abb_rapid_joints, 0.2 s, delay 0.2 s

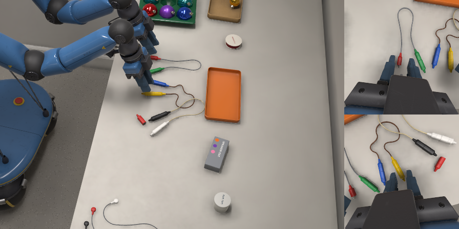R joints -13 45 82 -7 -105 14, 712 -92 59, 39 -3 -92, -7 -100 0, 24. L joints -17 39 93 -10 -103 15, 690 73 64, 50 3 -86, 6 -100 0, 31. Torso joints 467. Camera 949 -1210 1398, -8 60 -79, 97 22 7
T_ROB_R: MoveAbsJ [-13.4,45.4,81.8,-6.9,-104.8,14.2], vmax, fine, tool0;
T_ROB_R: g_MoveTo 23.9;
T_ROB_L: MoveAbsJ [-16.6,39.2,92.6,-10.0,-103.0,15.0], vmax, fine, tool0;
T_ROB_L: g_MoveTo 30.9;
Set_torso [466.8];

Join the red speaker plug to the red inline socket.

T_ROB_R: MoveAbsJ [-11.6,44.4,83.4,-19.3,-106.7,32.8], vmax, fine, tool0;
T_ROB_L: MoveAbsJ [-16.4,39.1,92.8,-9.9,-103.0,15.0], vmax, fine, tool0;
